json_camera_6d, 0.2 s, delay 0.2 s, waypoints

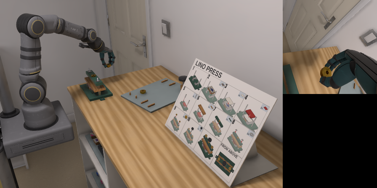R -173 -155 1693, 10 89 45, 65 -41 65, 23, tips 13 20 104, 20 56 105, 6 56 105. Base. Camera 1652, -7 -90 -43
{"arm": {"position": [-0.173, -0.155, 1.693], "rotation": [-0.757, -0.228, 0.613, 0.646, -0.406, 0.647], "gripper": 0.023, "thumb": [0.013, 0.020, 0.104], "index": [0.020, 0.056, 0.105], "middle": [0.006, 0.056, 0.105]}, "base": [0.000, 0.000, 0.000]}

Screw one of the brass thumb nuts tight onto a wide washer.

{"arm": {"position": [-0.276, -0.163, 1.700], "rotation": [-0.858, -0.163, 0.487, 0.505, -0.441, 0.742], "gripper": 0.009, "thumb": [0.014, 0.031, 0.102], "index": [0.019, 0.050, 0.104], "middle": [0.005, 0.051, 0.103]}, "base": [0.000, 0.001, 0.000]}
